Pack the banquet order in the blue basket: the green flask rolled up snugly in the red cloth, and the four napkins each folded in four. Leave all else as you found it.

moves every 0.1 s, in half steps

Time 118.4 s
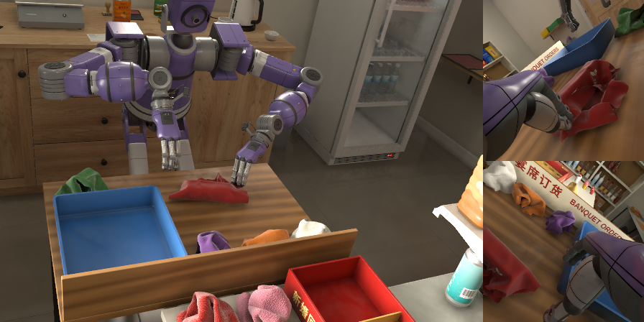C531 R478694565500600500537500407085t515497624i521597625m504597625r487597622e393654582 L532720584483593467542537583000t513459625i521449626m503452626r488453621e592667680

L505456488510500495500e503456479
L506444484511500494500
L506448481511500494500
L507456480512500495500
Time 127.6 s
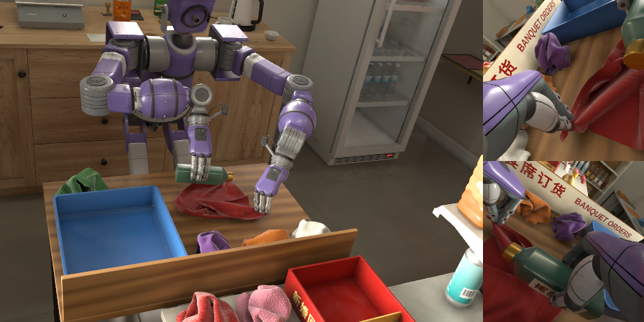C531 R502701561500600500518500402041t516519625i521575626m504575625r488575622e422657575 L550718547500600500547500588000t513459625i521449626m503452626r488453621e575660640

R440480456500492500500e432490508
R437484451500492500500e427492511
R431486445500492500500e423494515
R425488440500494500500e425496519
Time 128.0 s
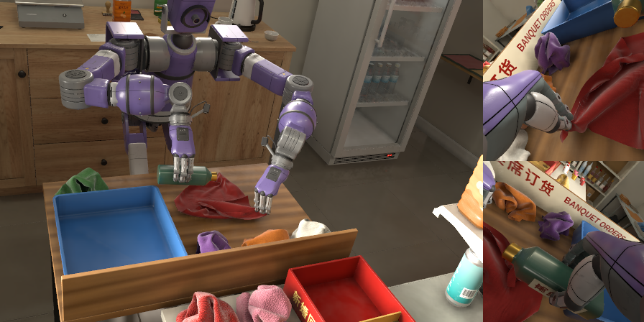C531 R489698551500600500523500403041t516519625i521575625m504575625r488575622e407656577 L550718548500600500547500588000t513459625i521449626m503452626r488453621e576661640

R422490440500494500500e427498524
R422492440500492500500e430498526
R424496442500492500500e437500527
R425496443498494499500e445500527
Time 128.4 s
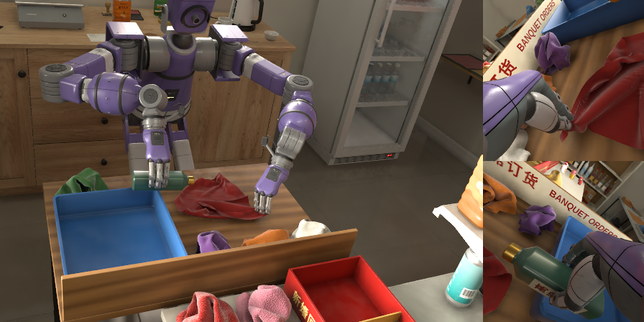C531 R473697539500600500529500404041t516519625i521575625m504575625r488575622e392656582 L550718548500600500547500588000t513459625i521449626m503452626r488453621e576660640

R421500442498494499500e447500528
R418506442500494500500e452502527
R419508443500494500500e459502526
R424510444500494500500
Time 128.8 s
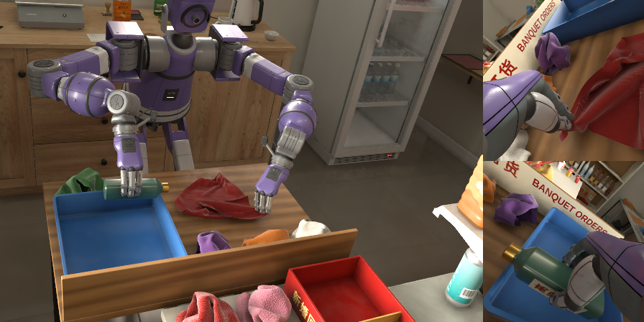C531 R456698526500600500533500406041t516519625i521575625m504575625r488575622e382656588 L550717547500600500547500588000t513459625i521449626m503452626r488453621e575660640

R436516455500494500500
R449516464499494502500
R470524479
R484534491500498500500
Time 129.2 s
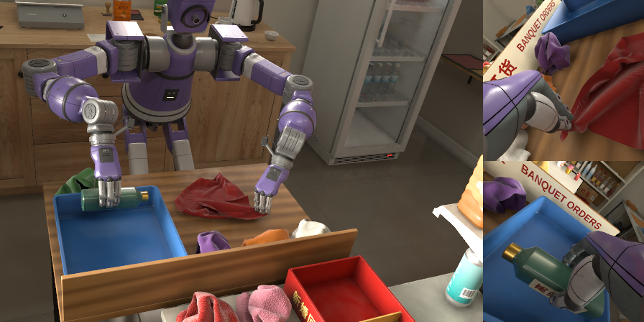C531 R445703519500600500537500407041t515519625i521575625m504575625r488575622e379658591 L550718548500600500547500588000t513459625i521449626m503452626r488453621e575660640

R494548498
R496556499
R500556500
R500544500
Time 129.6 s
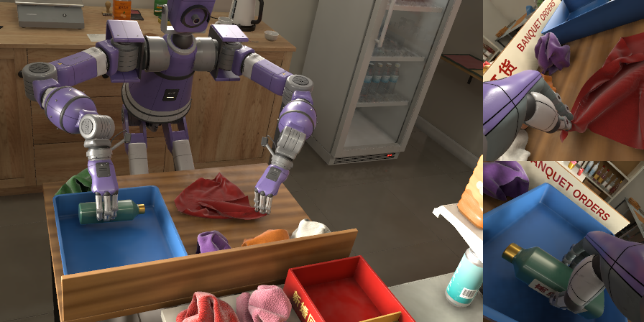C531 R444714518500600500537500407041t516519625i521575625m504575625r488575622e379661591 L550718547500600500547500588000t513459625i521449626m503452626r488453621e575660640

R500530500
R499522502e500502500
R500516503
R500508500
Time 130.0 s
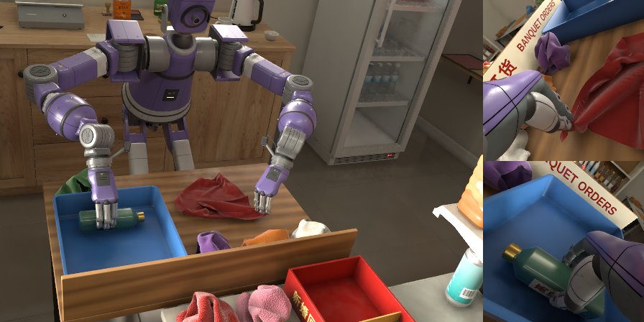C531 R444720518500600500537500407041t516519625i521575625m504575625r488575622e379663591 L550718547500600500547500588000t513459625i521449626m503452626r488453621e575660640

hold
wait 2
R502502501t500523494i499487497m500493498r500497500
Rt499500500i500499500m500499500r500499500
Rt500499500i500501500m500501500r500501500
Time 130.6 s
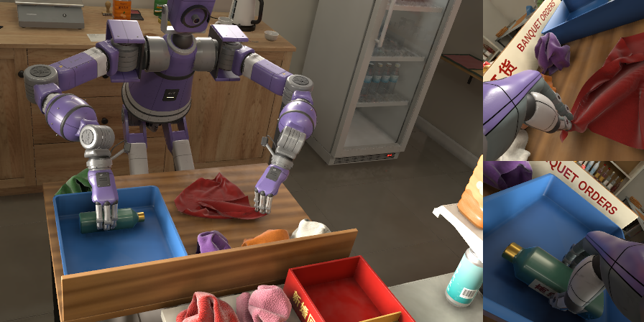C531 R444721518500600500537500407044t515516625i521576625m504576625r488576622e379663591 L550718548500600500547500588000t513459625i521449626m503452626r488453621e575660640

Rt500499500i500502500m500502500r500502500
Rt500499500i500502500m500502500r500503500
Rt500499500i500503500m500503500r500503500
Rt500491499i500507500m500508500r500508500
Rt500489499i500512500m500512500r500512500
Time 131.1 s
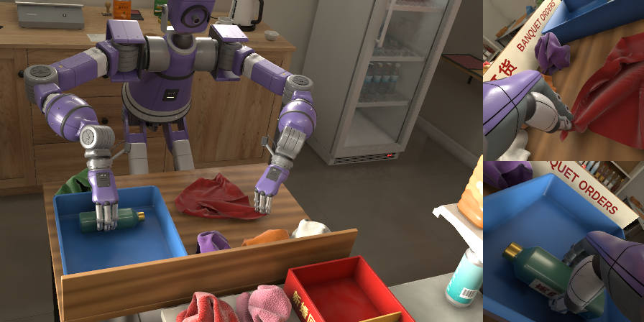C531 R444721519500600500537500407052t515513624i521580625m504581625r488581622e379663591 L550718548500600500547500588000t513459625i521449626m503452626r488453621e576660640

Rt500492500i500508500m500508500r500508500
Rt500497500i500503500m500502500r500503500
Ri500499500
Rt500501500
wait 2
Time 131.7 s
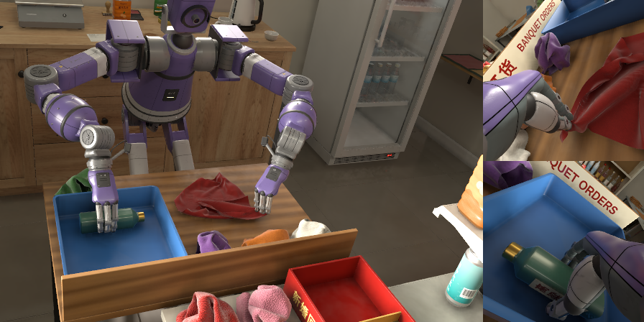C531 R444721519500600500537500407066t515506624i521587626m504587625r488588622e379663591 L550718548500600500547500588000t513459625i521449626m503452626r488453621e576660640

R500472500 L493474502
R500444500 L486446504
R500430503 L483430507
R500436506 L482434508e505462507
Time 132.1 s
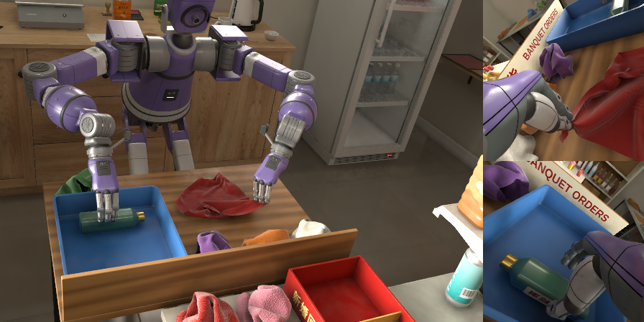C531 R444710519500600500537500407066t515506624i521587626m504587625r488588622e378661591 L547707549500600500547500588000t513459625i521449626m503452626r488453621e576656641

R502442504 L483432507e503462505
R502446504500498500500 L483432507e500462500
R503456505 L483432507e500466506
R503464508503498497500 L484434510499500502500e502466507
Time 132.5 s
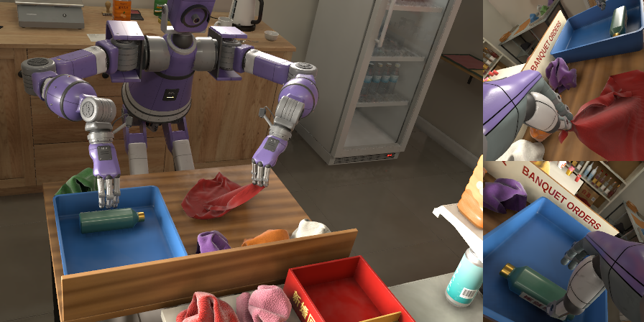C531 R445700520500600500538500407066t515506624i521587626m504587625r488588622e378657591 L544693550500600500547500588000t513459625i521449626m503452626r488453621e577649642

R506470511504494493500 L485432508495500503500
R508474515506490490500 L485434511492500506500
R512478523506488487500 L484434510490500505500
R516478530507488485500 L482434511489500506500
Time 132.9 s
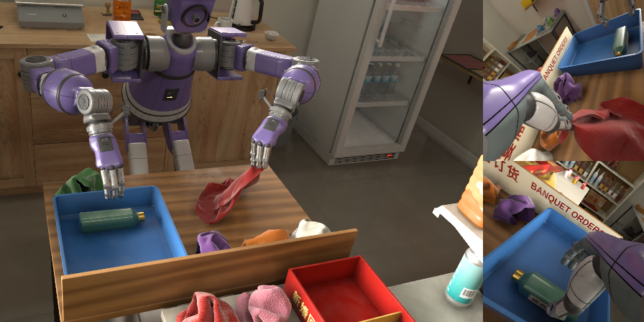C531 R447695524508600504544500410066t515506624i521587626m504587625r488588622e376656593 L540680552497600494547507588000t513459625i521449626m503452626r488453621e578644644

R523480538509488487500 L485434511490500505500
R527482542509488487500 L485434511490500505500
R530484547509490487500 L485434511490500505500e504476514
R534486553509490487500 L484436512489500506500e506476518
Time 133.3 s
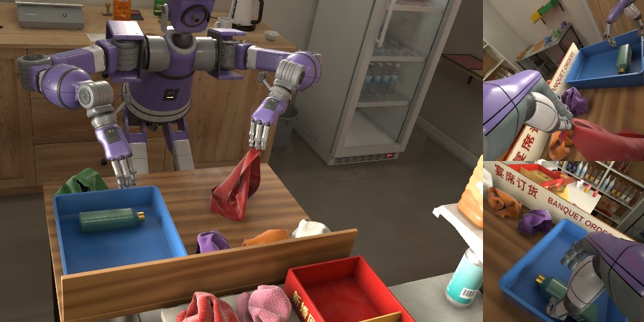C531 R453691533517598511551501414066t515506624i521587626m504587625r488588622e374656594 L537666554493599486546515587000t513459625i521449626m503452626r488453621e579639647

R538488560507488485500e488496511 L484434512489502506500e504478517
R541490565507488485500e488496511 L484434512491500508500e502480513
R542494568507488485500e489498509 L484434512492500506500e501478511
R543498566509488487500 L484438512490500505500
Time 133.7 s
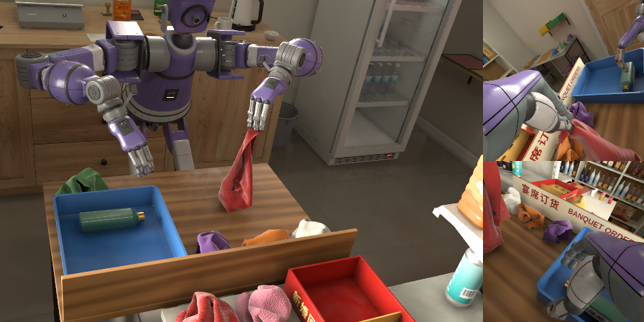C531 R462689547525595518558500419066t515506624i521587626m504587625r488588622e372655596 L533652556489597480546523586000t513459625i521449626m503452626r488453621e580635650

R527500542 L491462508
hold
R502500501501500498500
L500502500499500502500
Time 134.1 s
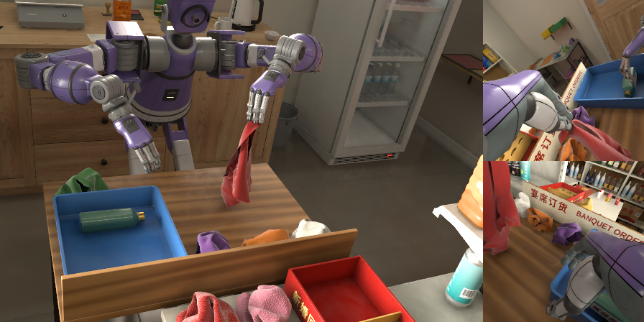C531 R465689551527594520560500420066t515506624i521587626m504587625r488588622e372655597 L533649557488597478545525585000t513459625i521449626m503452626r488453621e580633651

hold
hold
hold
R498500499
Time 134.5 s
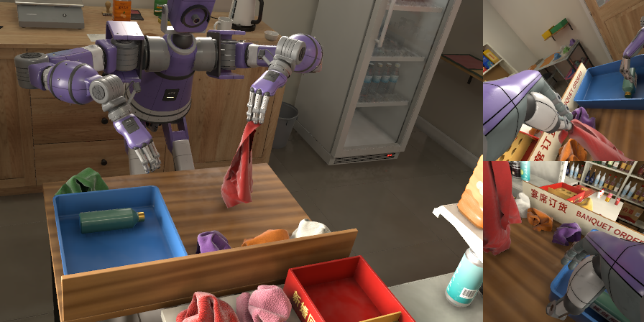C531 R465689551527594520560500420066t515506624i521587626m504587625r488588622e372656597 L533649557488597477545526585000t513459625i521449626m503452626r488453621e580634651

hold
hold
hold
hold
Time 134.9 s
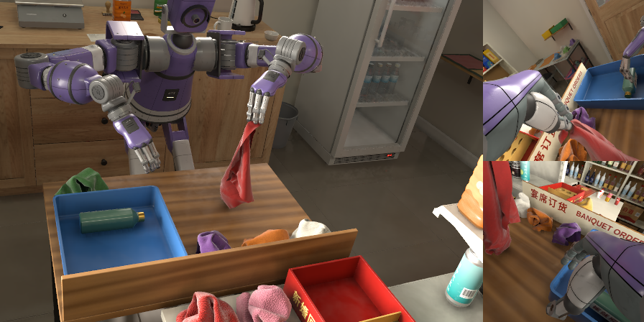C531 R465689551527594520560500420066t515506624i521587626m504587625r488588622e371656597 L533649557488597477545526585000t513459625i521449626m503452626r488453621e580634651

hold
hold
hold
hold
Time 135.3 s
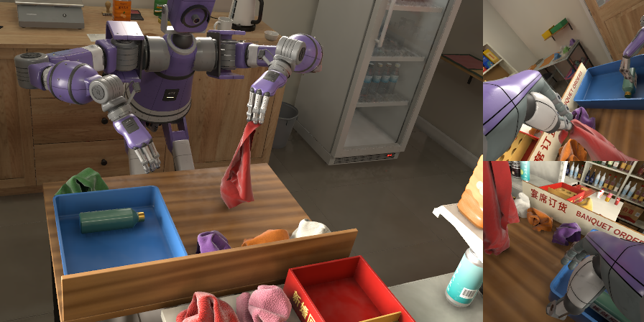C531 R465689551527594520560500420066t515506624i521587626m504587625r488588622e371656597 L533649557488597477545526585000t513459625i521449626m503452626r488453621e580634651

hold
hold
hold
hold
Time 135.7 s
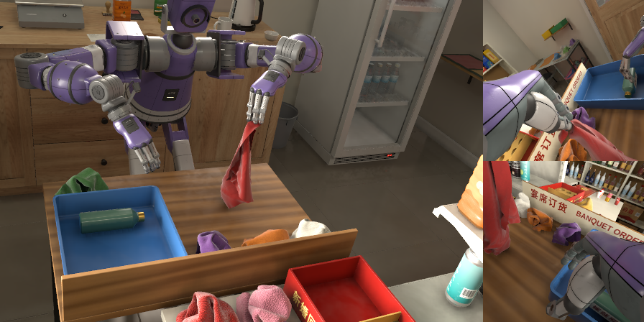C531 R465689551527594520560500420066t515506624i521587626m504587625r488588622e371656597 L533649557488597477545526585000t513459625i521449626m503452626r488453621e580634651

hold
hold
hold
hold
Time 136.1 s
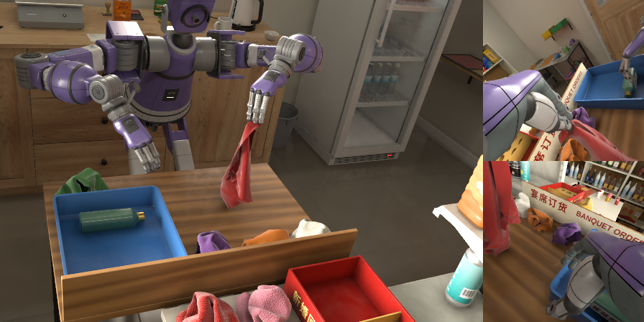C531 R465689551527594520560500420066t515506624i521587626m504587625r488588622e371656597 L533649557488597477545526585000t513459625i521449626m503452626r488453621e580634651

hold
hold
hold
hold
R508490497507498492500t500503500i500498500m500498500r500499500 L499484502499510502500
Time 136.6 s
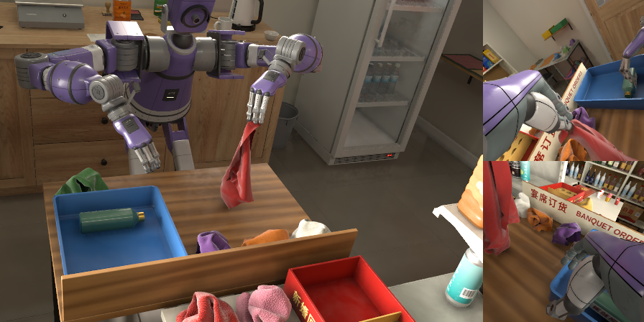C531 R465689551527594520560500420066t515506624i521587626m504587625r488588622e371656597 L533649557488597477545526585000t513459625i521449626m503452626r488453621e580634651

R518478492512496486500t500509500i500493500m500492500r500493500 L497470503496520502500
R522474490513496482500t500513500i500489500m500488500r500489500 L496464505495526503500
R521476491514496481500t500501500i500497500m500497500r500493500 L496466505495526503500
R519476493514496481500t501511499i500494499m500497499r500494500 L496466505496526505500
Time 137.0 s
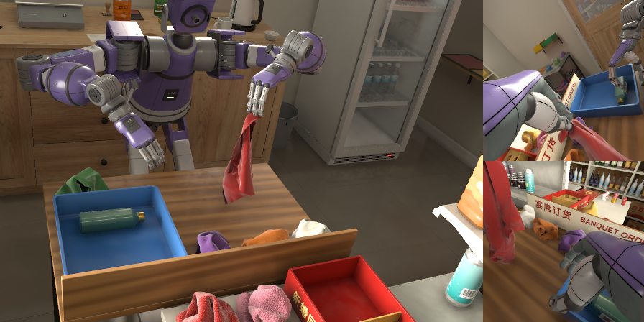C531 R469684550537588530562500422047t515516624i521579626m504578626r488579622e374656595 L532642558482595476558530576000t513459625i521449626m503452626r488453621e579634649

R521476494514496483500t499500500i500497500m500497500r500498500 L495470503496526505500
R521478494514496483500t500503500i500496500m500495500r500496500 L496472505496526505500
R521480497514496483500t500510498i500493499m500496499 L496476505495526503500
R518480497512498484500t502527493i499485497m500493498 L498478506496526505500
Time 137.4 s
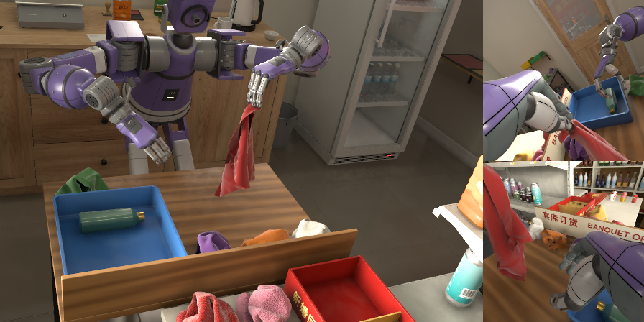C531 R473679549546579539564501423038t515521624i521574625m504574625r488575622e376657592 L531636559475594477570534563000t513459625i521449626m503452626r488453621e577635645

R518480500509498487500t500502500i500498500m500499500 L495480506498526506500
R518482500508498491500t499489502i500506501m500502501 L496480505499526504500e480492480
R518482500508498491500 L496480505497526503500
R518480500509498489500 L496480507497526503500
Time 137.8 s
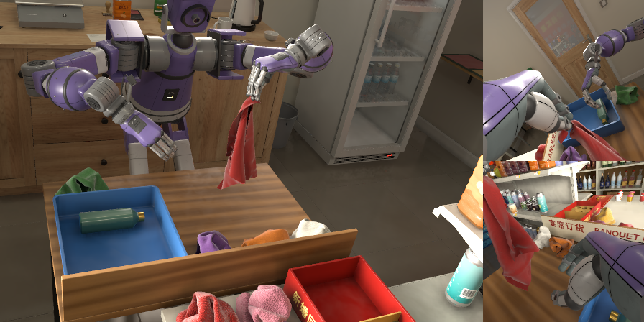C531 R477675549552573545566500425036t515522624i521573625m504574625r488575622e379658591 L530632560468593481579537548000t513459625i521449626m503452626r488453621e573634641

R517484502509500489500 L496486507499526504500
R517484502508500491500 L495486506499526504500
R519484503508498491500 L495488506499526504500
R519484503509498489500 L495488509497526503500
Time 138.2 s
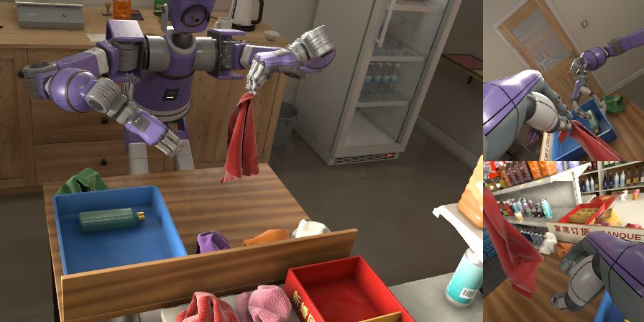C531 R481672549556567549566500425040t514519624i521574625m504574625r488575622e381659589 L529629561463592485585540535000t513459625i521449626m503452626r488453621e567633635

R515488505509498489500 L496490507497524503500
R509492502 L496494505499516502500
hold
hold
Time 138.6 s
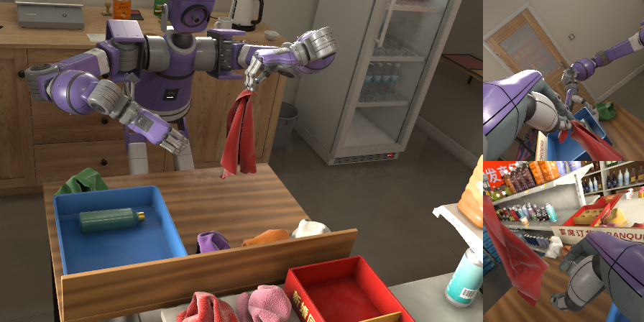C531 R483669550559562553567500426040t514519624i521574625m504574625r488575622e382659588 L528628563459591490588542521000t513459625i521449626m503452626r488453621e563631632

hold
hold
hold
hold
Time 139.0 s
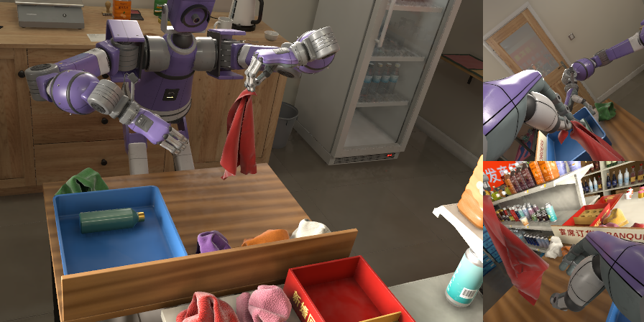C531 R483669550559562553567500426040t514519624i521574625m504574625r488575622e382659588 L528628563459591490588542522000t513459625i521449626m503452626r488453621e563631632

hold
hold
hold
hold
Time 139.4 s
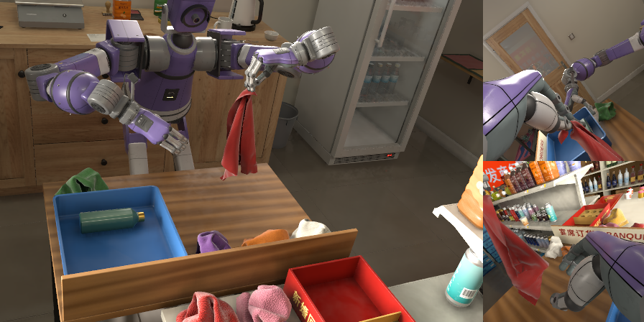C531 R483669550559562553567500426040t514519624i521574625m504574625r488575622e382659588 L528628563459591490588542522000t513459625i521449626m503452626r488453621e563631632

hold
hold
hold
R521500513501506498500t501503500i500498500m500497500r500496499
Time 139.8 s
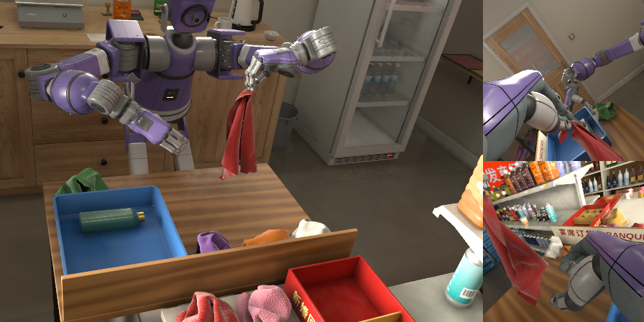C531 R484669550559562552566500425039t514519624i521574625m504574625r488574622e382659588 L528628563459591490588542522000t513459625i521449626m503452626r488453621e563631632

R539500526501514498500t501505500i500496500m500495500r500494499e496490502
R546498532501516498500e497482500
R545496531501516498500t500503500i500496500m500496500r500497500
R543498527503516497500t500499500i500501500m500501500
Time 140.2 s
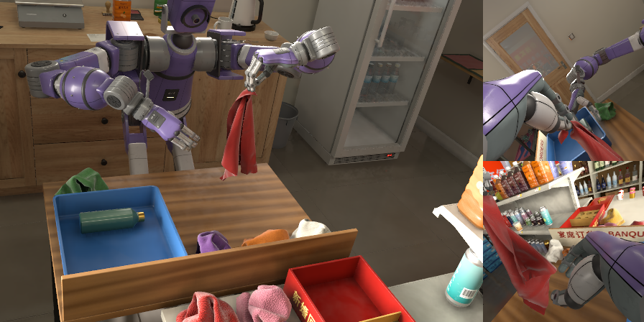C531 R493669556565560546558500418030t515524624i521569625m504569625r488569621e382657588 L528628563459591490588542522000t513459625i521449626m503452626r488453621e563631632

R543500527503516497500t500509498i500495499m500497499
R540500524500516497500t500500501i500499500m500498500
R537498524500516497500t500505500i500497500m500498500
R534500522503516497500t502519494i500489497m500494498
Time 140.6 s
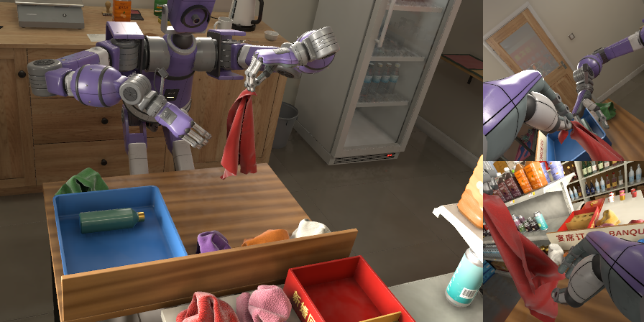C531 R501669561571559539548500412023t515529624i521567625m504567625r488568621e384655587 L528628563459591490588542522000t513459625i521449626m503452626r488453621e563631632

R534500519503516497500t500503499i500499500m500499500
R534500516501512498500t499493501i500503501m500502501
R529502515
R528506514
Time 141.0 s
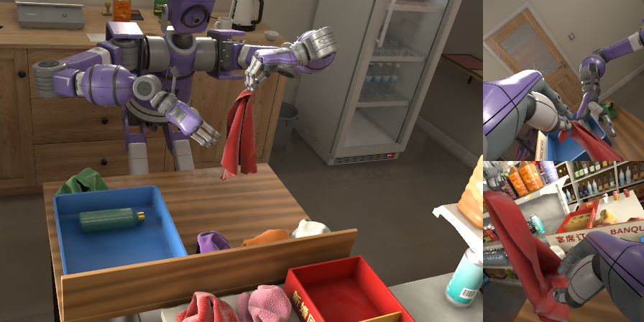C531 R508669564574558535542500409025t515527624i521567625m504567625r488568621e388654584 L528628563459591490588542522000t513459625i521449626m503452626r488453621e563631632

R525508511t500498501
R525508511
R523508510e515500492
R523510510e515500492
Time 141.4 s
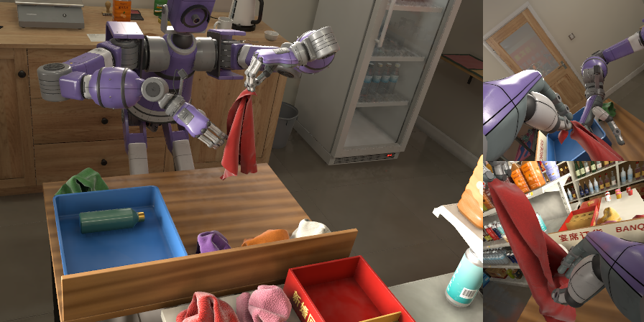C531 R513671566574558535543500409026t515526624i521567625m504568625r488568621e393655582 L528628563459591490588542522000t513459625i521449626m503452626r488453621e563631632

R522510508e518502492
R521512510e518508492
R519512509e517508493
R516514509e515508495
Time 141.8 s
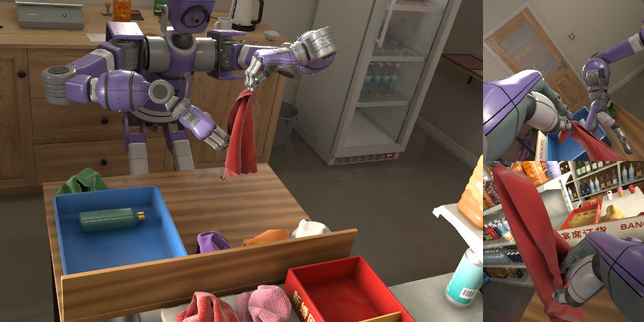C531 R517673568574558535543500410026t515526624i521567625m504568625r488568621e396656581 L528628563459591490588542522000t513459625i521449626m503452626r488453621e562631632

R515514507e511508496
R509512505e508506497
hold
hold
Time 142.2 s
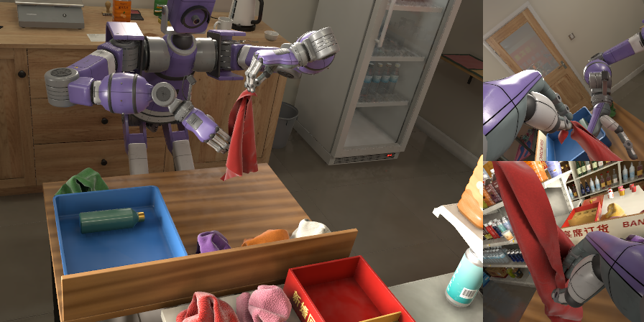C531 R519675569574558535543500410026t515526624i521567625m504568625r488568621e398657580 L528628563459591490588542522000t513459625i521449626m503452626r488453621e562632632

hold
hold
hold
hold
hold
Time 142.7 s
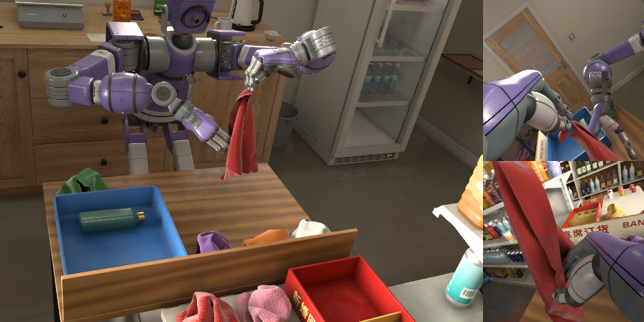C531 R519675569574558535543500410026t515526624i521567625m504568625r488568621e398657580 L528628563459591490588542522000t513459625i521449626m503452626r488453621e562631632

Rt500505500i500496500m500495500r500496500
hold
Rt500505500i500496500m500495500r500496500
Rt500504500i500496500m500495500r500496500
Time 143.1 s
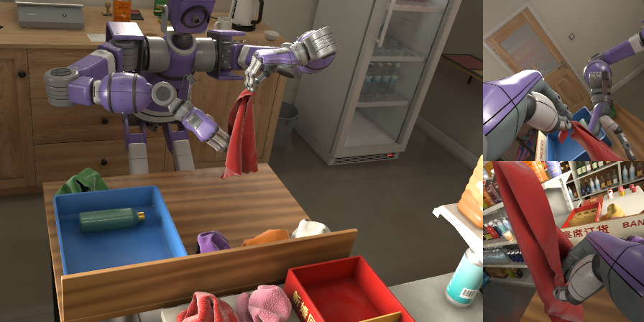C531 R519675569574558535543500410017t515531624i521563625m504563625r488564621e398657580 L528628563459591490588542522000t513459625i521449626m503452626r488453621e562631632

Rt500504500i500496500m500495500r500496500
Rt500504500i500496500m500495500r500496500
Rt500505500i500496500m500495500r500496500
Rt500505500i500495500m500495500r500496500
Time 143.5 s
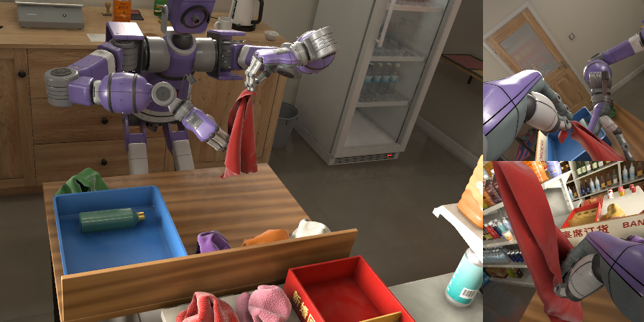C531 R519675569574558535543500409006t515536625i521558625m504556626r488559621e398657580 L528628563459591490588542522000t513459625i521449626m503452626r488453621e562631632

Rt500505500i500495500m500494500r500495500
Rt500505500i500495500m500494500r500495500
Rt500505500i500495500m500494500r500495500
Rt500506500i500494500r500495500
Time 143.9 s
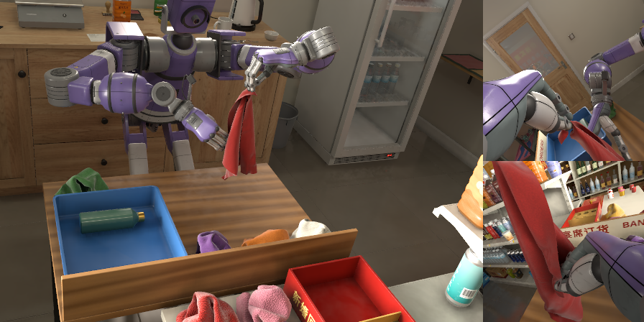C531 R519675569574558535543500410000t515540625i521554626m504549626r488553622e398657580 L528628563459591490588542522000t513459625i521449626m503452626r488453621e562631632

Rt500507499i500493498m500497499r500495500
Rt500506498i500495498r500495500
Rt501512496i499493497m501496498
Rt502518494i499491497m501495498
